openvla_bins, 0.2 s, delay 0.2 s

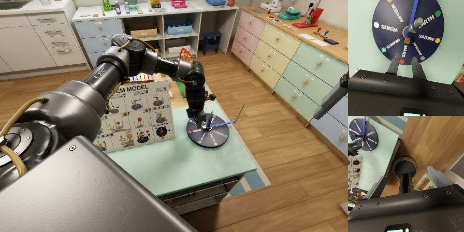R 327 18 270, 0 67 74, 81 44 -39, 110. L 119 36 771, 16 62 77, 25 73 -64, 32. Base. Head 36 48. Camera 684, 0 -67 -74

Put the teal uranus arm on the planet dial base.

128 128 128 128 128 128 255 87 128 110 126 123 131 84 128 128 128 128 128
